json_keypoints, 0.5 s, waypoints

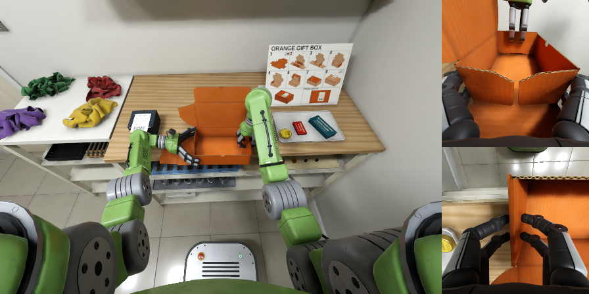R 554 -120 940, 5 0 -100, -4 100 0, 16, tips 18 -15 144, 18 17 145, -18 16 144, -18 -16 144. L 551 96 917, 2 -98 -21, -100 -2 0, 126, tips 19 86 137, 18 -85 138, -18 -84 138, -18 87 137. Base. Head 0 56. Camera 106 1 1572, 56 0 -83, 0 -100 0
{"right": {"points": [547.6, -120.2, 1059.4, 554.6, -137.7, 939.5, 553.2, -101.5, 939.6], "thumb": [18.3, -15.3, 143.9], "index": [18.4, 16.8, 144.8], "middle": [-18.4, 15.9, 144.3], "ring": [-18.4, -15.6, 144.0]}, "left": {"points": [548.8, 213.5, 942.5, 478.4, 94.5, 917.4, 624.5, 97.9, 916.9], "thumb": [18.7, 85.8, 137.4], "index": [18.4, -84.6, 138.4], "middle": [-18.4, -84.4, 138.2], "ring": [-18.4, 87.2, 137.1]}, "base": [0.0, 0.0, 0.000], "head": [0.001, 0.977]}

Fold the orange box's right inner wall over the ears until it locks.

{"right": {"points": [498.0, -127.9, 1060.8, 550.3, -126.7, 952.3, 545.7, -106.6, 952.3], "thumb": [18.2, -15.3, 143.7], "index": [18.4, 12.7, 143.5], "middle": [-18.4, 13.6, 144.0], "ring": [-18.4, -12.3, 143.2]}, "left": {"points": [548.4, 213.5, 942.5, 478.0, 94.6, 917.4, 624.0, 98.0, 917.0], "thumb": [18.6, 85.0, 137.7], "index": [18.4, -81.3, 141.0], "middle": [-18.4, -82.7, 139.2], "ring": [-18.4, 82.2, 139.1]}}
